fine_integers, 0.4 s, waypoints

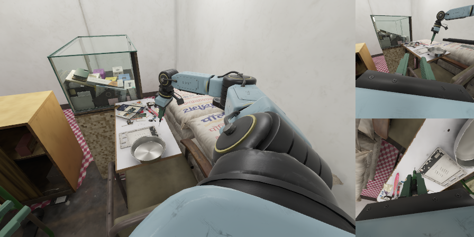R 421 -632 804, 24 3 -97, -7 100 1, 12. L 458 -70 873, 27 -96 0, -93 -26 -26, 30. Camera 60 -80 1235, 36 -74 -57, -90 -44 0
42094,-63237,80391,-1056,28922,268,1195,45808,-6951,87308,13013,-12879,15861,3045

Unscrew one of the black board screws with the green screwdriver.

43984,-62987,80591,-1116,31213,12,37,45720,-6904,87326,12976,-12913,15898,3045
